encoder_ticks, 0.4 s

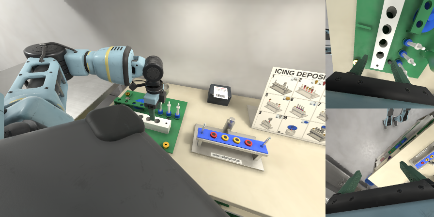R joints 4 131 41 106 -44 98 -141, 349 -314 1304, 0 0 -100, 0 100 0, 110. L joints 125 79 -115 120 90 -83 -19, 374 400 995, 0 0 -100, 86 51 0, 67. Torso joints 481. Base. Head 48 43. Camera 116 62 1408, 49 55 -68, 75 -67 0
2097,3540,2520,3254,1550,3165,448,110,3473,2950,743,3416,3072,1101,1828,67,481,0,0,2048,2597,2533

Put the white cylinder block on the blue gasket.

2096,3541,2520,3253,1550,3165,448,110,3444,3052,739,3409,3028,1110,1725,67,481,0,0,2048,2596,2533
